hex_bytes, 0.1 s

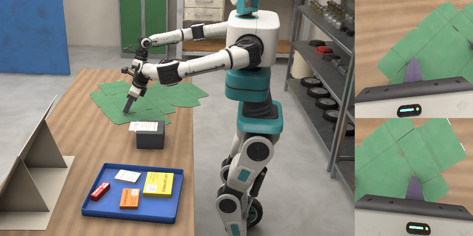R -221 850 2024, -24 96 -13, 17 18 97, 0. L -231 848 1763, -40 89 23, 17 -18 97, 0. Base. Camera 868, 1 45 89, 100 -2 0

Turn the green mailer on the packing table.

836822805800800800FF573B8667BC800800800FFF800800800
